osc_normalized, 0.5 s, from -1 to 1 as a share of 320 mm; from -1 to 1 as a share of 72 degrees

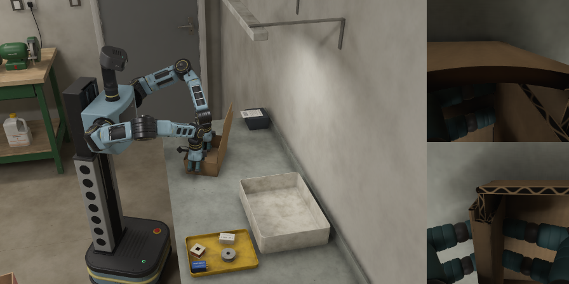R 460 -73 15, -1 -4 -100, 1 100 -4, 6, tips 19 -12 106, 19 9 103, -19 9 103, -19 -12 105. L 464 157 1, 0 21 -98, 0 98 21, 3, tips 19 12 106, 19 -7 105, -19 -8 105, -19 11 106. Base. Camera 903 -1667 1222, -18 83 -53, 98 20 -2

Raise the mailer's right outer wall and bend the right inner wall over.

[-0.001, -0.018, -0.007, -0.081, -0.001, 0.002, 1.00, 0.000, 0.000, 0.000, 0.000, 0.000, 0.000, 0.000, 0.000, 0.000, 0.000, 0.000, 0.000, -0.001, 0.002, 0.000, -0.002, 0.000, 0.000, 1.00, 0.000, 0.000, 0.000, 0.000, 0.000, 0.000, 0.000, 0.000, 0.000, 0.000, 0.000, 0.000, 0.000, 0.000, 0.000]
